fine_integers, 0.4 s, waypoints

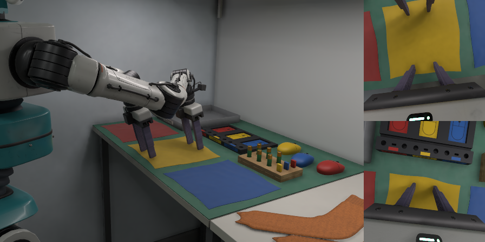R 657 -235 17, 24 -11 -97, -43 -90 0, 59. L 485 -146 17, 23 -12 -97, -43 -90 0, 62. Base. Camera -463 -916 474, 80 53 -27, 56 -83 2
65662,-23455,1664,29883,-6696,3980,5900,48491,-14629,1712,29780,-6747,3938,6175,0,0,0

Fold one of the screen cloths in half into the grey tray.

65757,-23412,1517,29886,-6694,3987,5900,48479,-14605,1627,29783,-6737,3952,5875,1,5,4
